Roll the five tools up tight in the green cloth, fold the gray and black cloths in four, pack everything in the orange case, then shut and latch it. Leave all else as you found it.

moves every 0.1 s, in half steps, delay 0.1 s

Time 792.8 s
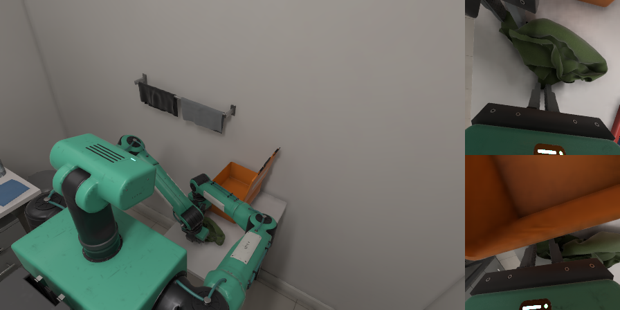C538 R483762468500600500579500438026e541688397 L486761435511597522588500453010e410670470

L500498497500500500505
hold
hold
hold
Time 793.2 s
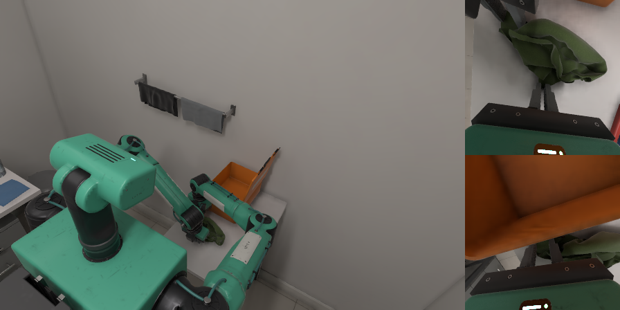C538 R483762468500600500579500438026e541688397 L486761435511597521588500453007e410670470

L499498499500500500497
hold
L501498499500500500497
hold
hold
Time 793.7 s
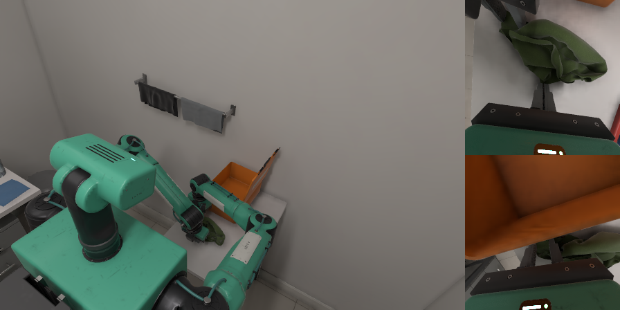C538 R483762468500600500579500438026e541688397 L486761435511597521588500453001e410670470

L499500499500500500504
hold
hold
L500498497
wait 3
R500500497
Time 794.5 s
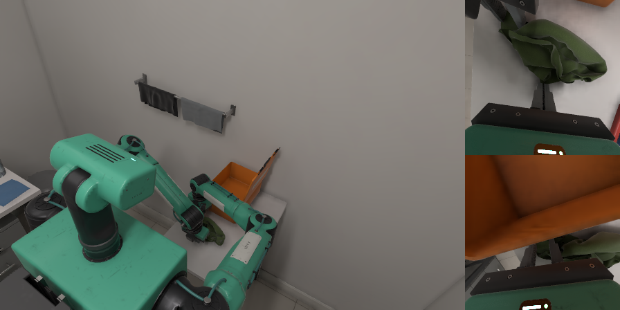C538 R483762468500600500579500438026e541688397 L486761435511597521588500453002e409670470

R500502497
R500502497
R499502499
R499502499
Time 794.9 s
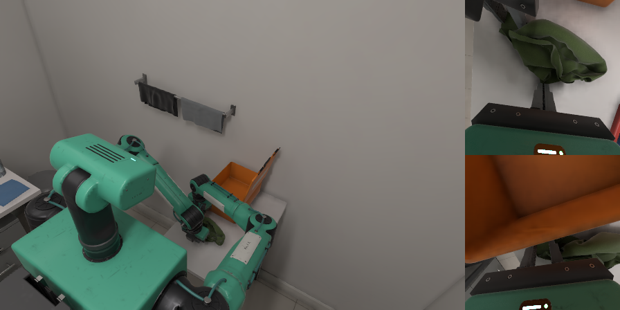C538 R483763468500600500579500438026e541689397 L486761435511597521588500453002e409670470

R500504497
hold
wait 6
R500502497500500500497
hold
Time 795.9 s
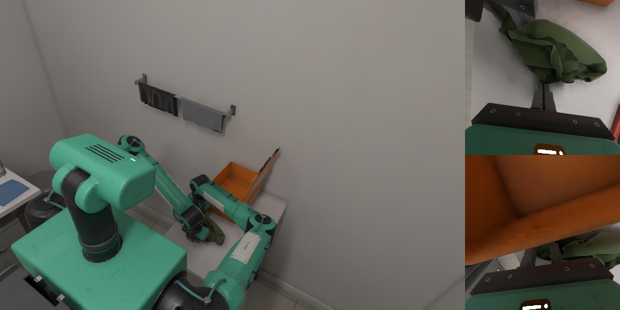C538 R483763468500600500579500438026e541689397 L486761435511597521588500453002e409670470

hold
hold
R500502497500500500496
hold
